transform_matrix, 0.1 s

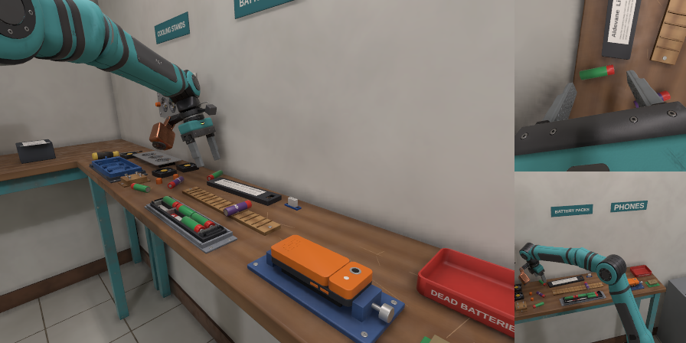R 641 563 61, 17 -25 -95, -82 -57 0, 80. Camera 343 -256 271, 48 83 -28, 86 -51 -4
matrix: 0.548 -0.819 0.173 0.641 -0.778 -0.574 -0.254 0.563 0.307 0.004 -0.952 0.061; gripper: 0.080

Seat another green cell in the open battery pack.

matrix: 0.539 -0.824 0.174 0.643 -0.783 -0.567 -0.255 0.565 0.309 0.001 -0.951 0.060
